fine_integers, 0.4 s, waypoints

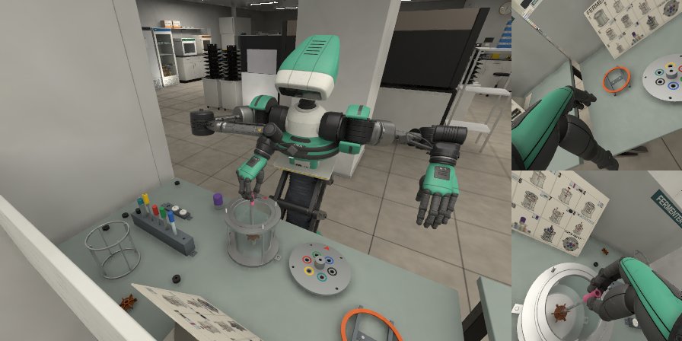R 473 -44 236, 7 1 -100, 94 -34 7, 4, tips 16 36 124, 24 56 125, 7 55 125, -10 43 56, -22 42 51. L 339 440 263, 0 0 -100, -100 0 0, 96, tips 15 12 123, 21 -106 124, 4 -106 125, -13 -107 122, -28 -104 102. Base. Camera 1018 256 703, -76 -40 -51, -46 89 -1
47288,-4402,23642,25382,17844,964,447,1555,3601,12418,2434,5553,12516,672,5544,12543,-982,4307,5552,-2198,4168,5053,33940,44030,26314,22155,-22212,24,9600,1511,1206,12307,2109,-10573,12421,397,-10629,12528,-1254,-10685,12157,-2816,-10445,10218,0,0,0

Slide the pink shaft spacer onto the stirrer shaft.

47309,-4374,20493,25395,17847,956,0,1573,4568,12108,2312,5086,12345,630,5023,12315,-993,4328,5542,-2161,4171,5044,33960,44033,26319,22158,-22214,23,9600,1503,1198,12309,2112,-10565,12424,395,-10619,12530,-1256,-10691,12154,-2816,-10437,10222,3,-7,1
